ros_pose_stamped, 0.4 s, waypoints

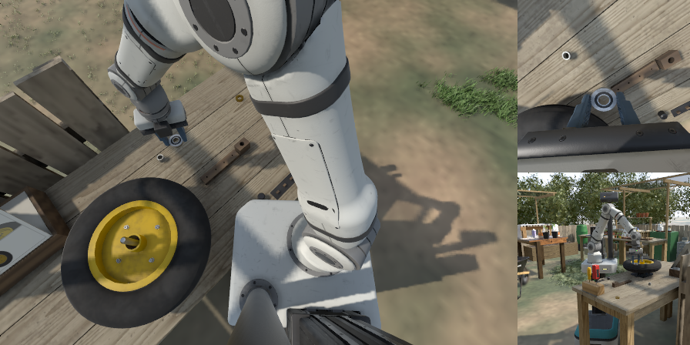R 319 400 195, 1 0 -100, 31 -95 0, 39. Base. Head 2 66. Camera -17 152 736, 41 1 -91, 3 -100 0
pose: {position: {x: 0.3189, y: 0.4001, z: 0.1945}, orientation: {x: -0.988, y: -0.154, z: -0.006, w: 0.001}}
gripper: {position: 0.0394}
base: {forward: 0.0000, left: 0.0000, turn_left: 0.000}
head: {pan: 0.034, tilt: 1.153}

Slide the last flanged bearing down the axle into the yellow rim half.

pose: {position: {x: 0.1835, y: 0.4401, z: 0.2351}, orientation: {x: -0.988, y: -0.154, z: -0.003, w: 0.001}}
gripper: {position: 0.0338}
base: {forward: 0.0000, left: 0.0000, turn_left: 0.001}
